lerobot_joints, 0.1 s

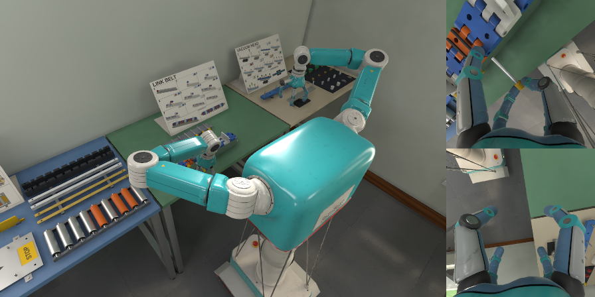R joints 116 92 -99 117 114 -88 99, 374 -362 249, -1 -2 -100, 58 -81 1, 96, tips 0 -55 123, 55 0 123, 0 54 123, -55 0 123. L joints 81 55 -83 127 -109 79 5, 387 169 61, 22 1 -98, 5 -100 0, 7, tips 0 10 122, 76 0 122, 0 -10 122, -75 0 122. Torso joints 443. Base. Camera -261 594 951, 55 -45 -70, -62 -79 2
{"right_j1.pos": 115.6, "right_j2.pos": 91.7, "right_j3.pos": -99.4, "right_j4.pos": 117.2, "right_j5.pos": 114.1, "right_j6.pos": -88.5, "right_j7.pos": 98.6, "right_grip.pos": 76, "right_thumb_x.pos": 0.0, "right_thumb_y.pos": -55.2, "right_thumb_z.pos": 123.2, "right_index_x.pos": 55.2, "right_index_y.pos": 0.0, "right_index_z.pos": 123.3, "right_middle_x.pos": 0.0, "right_middle_y.pos": 54.3, "right_middle_z.pos": 123.3, "right_ring_x.pos": -54.6, "right_ring_y.pos": 0.0, "right_ring_z.pos": 123.5, "left_j1.pos": 80.6, "left_j2.pos": 54.5, "left_j3.pos": -83.0, "left_j4.pos": 127.1, "left_j5.pos": -109.1, "left_j6.pos": 79.1, "left_j7.pos": 4.7, "left_grip.pos": 6, "left_thumb_x.pos": 0.0, "left_thumb_y.pos": 10.1, "left_thumb_z.pos": 122.4, "left_index_x.pos": 75.8, "left_index_y.pos": 0.0, "left_index_z.pos": 121.7, "left_middle_x.pos": 0.0, "left_middle_y.pos": -10.5, "left_middle_z.pos": 122.4, "left_ring_x.pos": -75.2, "left_ring_y.pos": 0.0, "left_ring_z.pos": 122.0, "t1.pos": 443.2, "forward.pos": 0.0, "left.pos": 0.0, "turn_left.pos": 0.0}

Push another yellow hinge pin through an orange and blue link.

{"right_j1.pos": 115.6, "right_j2.pos": 91.6, "right_j3.pos": -99.4, "right_j4.pos": 117.1, "right_j5.pos": 114.1, "right_j6.pos": -88.5, "right_j7.pos": 98.6, "right_grip.pos": 76, "right_thumb_x.pos": 0.0, "right_thumb_y.pos": -54.9, "right_thumb_z.pos": 123.2, "right_index_x.pos": 55.5, "right_index_y.pos": 0.0, "right_index_z.pos": 123.4, "right_middle_x.pos": 0.0, "right_middle_y.pos": 54.2, "right_middle_z.pos": 123.1, "right_ring_x.pos": -54.6, "right_ring_y.pos": 0.0, "right_ring_z.pos": 123.5, "left_j1.pos": 80.8, "left_j2.pos": 54.3, "left_j3.pos": -82.9, "left_j4.pos": 126.2, "left_j5.pos": -108.8, "left_j6.pos": 79.0, "left_j7.pos": 4.0, "left_grip.pos": 0, "left_thumb_x.pos": 0.0, "left_thumb_y.pos": -2.7, "left_thumb_z.pos": 114.6, "left_index_x.pos": 75.4, "left_index_y.pos": 0.0, "left_index_z.pos": 122.4, "left_middle_x.pos": 0.0, "left_middle_y.pos": 7.1, "left_middle_z.pos": 111.3, "left_ring_x.pos": -75.1, "left_ring_y.pos": 0.0, "left_ring_z.pos": 122.1, "t1.pos": 443.2, "forward.pos": 0.0, "left.pos": 0.0, "turn_left.pos": 0.0}
